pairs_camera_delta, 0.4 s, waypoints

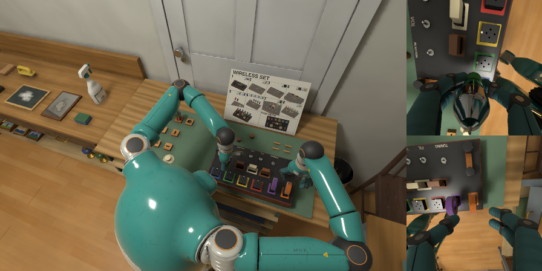R 368 184 937, 8 57 82, 92 27 -27, 51, tips 0 -35 145, 12 34 147, -12 34 146. L 105 135 1078, 8 56 82, -28 81 -52, 23, tips 0 20 145, 12 -20 146, -12 -21 146. Base. Camera 1118, -8 -56 -82

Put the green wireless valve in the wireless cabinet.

R: position x=+1 y=+0 z=+0 rotation rx=+0.1 ry=+0.0 rz=+0.0 grip=-1 thumb thumb_x=+0 thumb_y=-1 thumb_z=+0 index index_x=+0 index_y=+0 index_z=-1 middle middle_x=+0 middle_y=+0 middle_z=+0 | L: position x=+18 y=+35 z=+1 rotation rx=+1.1 ry=+8.2 rz=+12.0 grip=-15 thumb thumb_x=+0 thumb_y=-12 thumb_z=-4 index index_x=+0 index_y=+9 index_z=-3 middle middle_x=+0 middle_y=+10 middle_z=-3 | base forward=+0 left=+0 turn_left=+0.0
